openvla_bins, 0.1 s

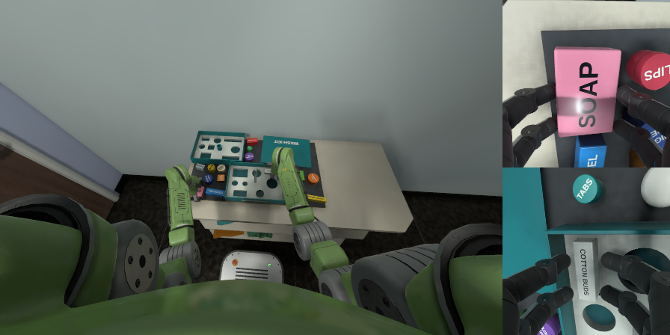R 132 15 906, 3 21 98, -11 97 -21, 28, tips 18 -22 147, 18 22 147, -18 22 146, -18 -21 146. L -282 125 889, 2 36 93, 11 -93 36, 55, tips 18 35 147, 18 -35 146, -18 -36 146, -18 36 146. Base. Camera 864, 0 -52 -85

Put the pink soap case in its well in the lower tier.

142 130 119 124 131 141 59 128 128 128 128 128 128 128 128 128 128 128 128 128 128 128 128 128 128 81 128 125 127 128 131 127 128 133 127 128 123 127 128 128 128
